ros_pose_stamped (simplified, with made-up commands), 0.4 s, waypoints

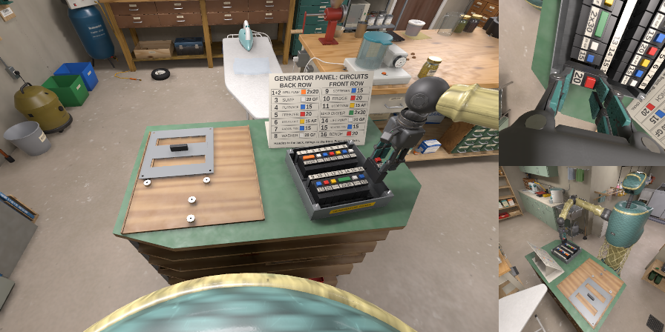R 618 -441 1039, 0 0 -100, 98 18 0, 41. Base. Head -1 48. Camera 129 -3 1566, 67 -1 -74, -2 -100 0
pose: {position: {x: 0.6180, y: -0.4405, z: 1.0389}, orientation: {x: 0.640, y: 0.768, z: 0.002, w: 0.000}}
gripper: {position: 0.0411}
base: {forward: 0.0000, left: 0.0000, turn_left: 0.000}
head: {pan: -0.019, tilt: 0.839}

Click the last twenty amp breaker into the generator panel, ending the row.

pose: {position: {x: 0.6180, y: -0.4405, z: 1.0089}, orientation: {x: 0.643, y: 0.766, z: 0.003, w: 0.000}}
gripper: {position: 0.0313}
base: {forward: -0.0001, left: 0.0001, turn_left: 0.000}
head: {pan: -0.008, tilt: 0.831}
